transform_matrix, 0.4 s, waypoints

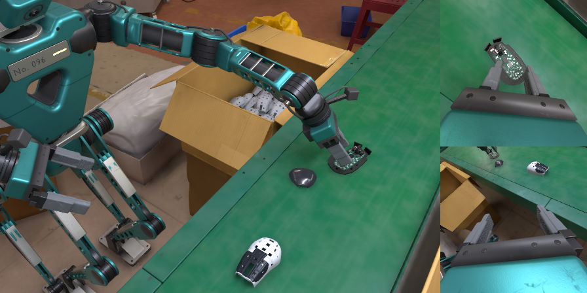R 411 -157 891, 57 62 -54, 71 -70 -6, 94. L 733 330 789, 52 30 -80, 50 -87 0, 48. Camera 918 -414 1434, -45 60 -66, 80 59 0
right matrix: 0.415 0.710 0.569 0.411 0.349 -0.702 0.621 -0.157 0.840 -0.059 -0.539 0.891; gripper: 0.094
left matrix: 0.689 0.501 0.524 0.733 0.400 -0.865 0.302 0.330 0.605 0.001 -0.796 0.789; gripper: 0.048

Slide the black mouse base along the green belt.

right matrix: 0.416 0.709 0.569 0.411 0.349 -0.702 0.621 -0.156 0.840 -0.060 -0.539 0.891
left matrix: 0.690 0.501 0.521 0.732 0.401 -0.865 0.302 0.329 0.602 0.001 -0.798 0.789; gripper: 0.086
